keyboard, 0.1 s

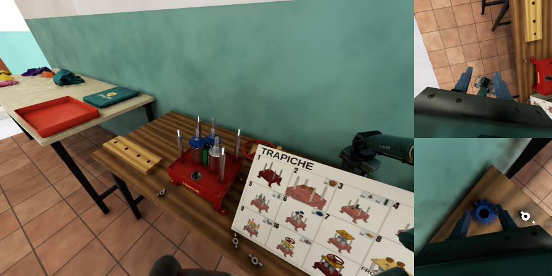R 639 519 450, 33 94 11, 34 -1 -94, 58. L -402 199 132, -14 96 23, 84 -1 54, 46. Base. Head -13 36. Camera 551, 0 59 81, 100 0 0

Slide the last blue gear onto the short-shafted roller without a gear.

R> x36
